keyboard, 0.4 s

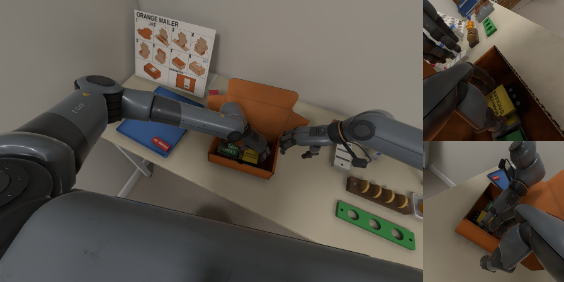R 283 538 264, 0 100 0, -93 0 36, 52, tips 16 13 124, 27 81 125, 6 82 125, -16 81 121. L 161 636 300, 2 100 1, -95 2 32, 54, tips 17 -10 123, 27 -81 125, 6 -81 124, -13 -42 58. Base. Camera 672, 0 87 50, 100 0 0

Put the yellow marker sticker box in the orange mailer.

L> z6 thumb 0 8 0 index 0 -5 0 middle 0 -6 1
